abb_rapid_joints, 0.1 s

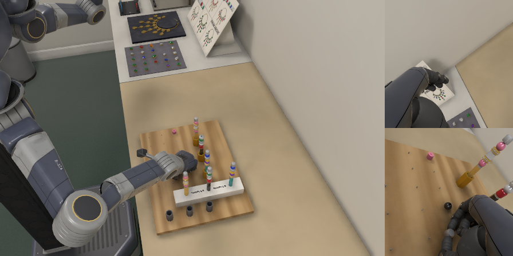R joints 56 69 -117 85 87 -26 -22, 488 -169 16, -1 5 -100, 67 74 3, 4, tips 18 32 106, 18 59 108, 7 43 74, -10 41 66, -21 39 59. L joints 47 77 -28 93 52 -115 13, 505 338 417, 0 0 -100, -100 0 0, 96, tips 15 12 123, 21 -106 124, 4 -106 125, -13 -107 122, -28 -104 102. Torso joints 627. Base. Camera 390 -814 974, 14 65 -74, 97 -23 -1
T_ROB_R: MoveAbsJ [56.4,69.4,-117.1,84.9,87.1,-25.6,-22.3], vmax, fine, tool0;
T_ROB_R: g_MoveTo 3.8;
T_ROB_R: Set_thumb [17.7,32.4,106.2];
T_ROB_R: Set_index [18.2,58.9,108.0];
T_ROB_R: Set_middle [6.6,43.5,74.3];
T_ROB_R: Set_ring [-9.7,40.6,66.0];
T_ROB_R: Set_little [-21.3,38.5,59.1];
T_ROB_L: MoveAbsJ [47.3,76.5,-27.8,93.0,51.6,-115.3,12.9], vmax, fine, tool0;
T_ROB_L: g_MoveTo 96.0;
T_ROB_L: Set_thumb [15.1,12.0,123.1];
T_ROB_L: Set_index [21.1,-105.7,124.2];
T_ROB_L: Set_middle [4.0,-106.2,125.3];
T_ROB_L: Set_ring [-12.5,-106.9,121.5];
T_ROB_L: Set_little [-28.1,-104.4,102.2];
Set_torso [626.6];
Set_base [0.0,0.0,0.0];

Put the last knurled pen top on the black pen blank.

T_ROB_R: MoveAbsJ [56.4,71.3,-117.4,86.3,87.7,-25.4,-21.0], vmax, fine, tool0;
T_ROB_R: g_MoveTo 2.8;
T_ROB_R: Set_thumb [17.7,31.4,106.2];
T_ROB_R: Set_index [18.2,57.9,108.0];
T_ROB_R: Set_middle [6.6,43.6,73.7];
T_ROB_R: Set_ring [-9.7,40.6,65.5];
T_ROB_R: Set_little [-21.1,38.5,59.0];
T_ROB_L: MoveAbsJ [47.4,76.5,-27.8,93.2,51.6,-115.3,13.0], vmax, fine, tool0;
Set_base [0.1,0.1,0.0];
